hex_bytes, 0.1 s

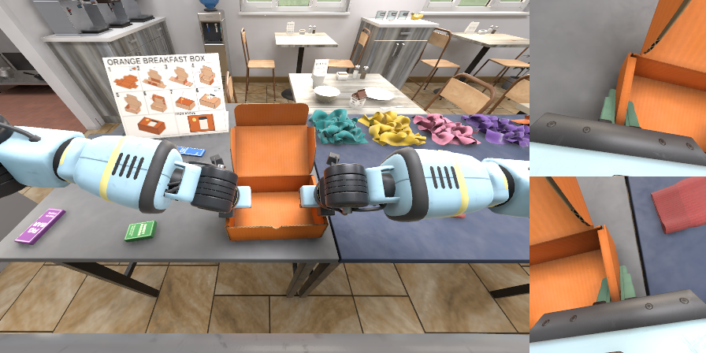R 140 433 293, -2 89 45, 100 0 3, 9. L -90 432 290, -2 88 47, 100 0 3, 9. Base. Head 0 48. Camera 455, 0 74 67, 100 0 0

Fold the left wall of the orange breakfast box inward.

800800800800800800ED0800800800800800800EF1800800800800800
